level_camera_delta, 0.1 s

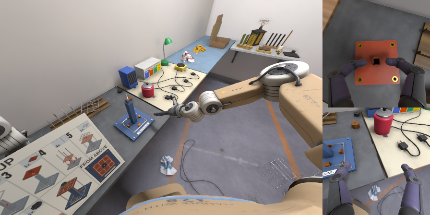R 27 476 446, -45 61 65, 82 0 57, 126, tips 0 -72 146, 0 71 147. L -611 519 191, -51 85 13, 25 0 97, 40, tips 0 29 130, 0 -28 130. Base. Camera 556, 0 72 69, 100 0 0

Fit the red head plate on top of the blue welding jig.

R500500500500500500501t500499500i500500500 L499517501500500500500t500500500i500500500 B500500500
